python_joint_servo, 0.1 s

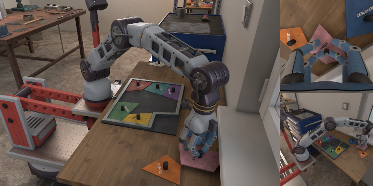R joints 38 46 55 0 79 -84, 874 -442 843, -1 0 -100, 70 72 0, 29, tips 18 -23 147, 18 23 147, -18 14 145, -18 -14 145. Torso joints 187. Base. Camera 838 -994 1352, -23 83 -50, 97 26 0
arm.servo_j([0.672, 0.811, 0.960, -0.002, 1.381, -1.468])
arm.gripper.move(0.029)
arm.move_thumb(0.018, -0.023, 0.147)
arm.move_index(0.018, 0.023, 0.147)
arm.move_middle(-0.018, 0.014, 0.145)
arm.move_ring(-0.018, -0.014, 0.145)
torso.move(0.187)
base.move(0.000, 0.000, 0.000)

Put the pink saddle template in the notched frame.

arm.servo_j([0.672, 0.781, 0.994, -0.002, 1.377, -1.468])
arm.move_thumb(0.018, -0.022, 0.146)
arm.move_index(0.018, 0.022, 0.147)
arm.move_middle(-0.018, 0.008, 0.142)
arm.move_ring(-0.018, -0.008, 0.142)
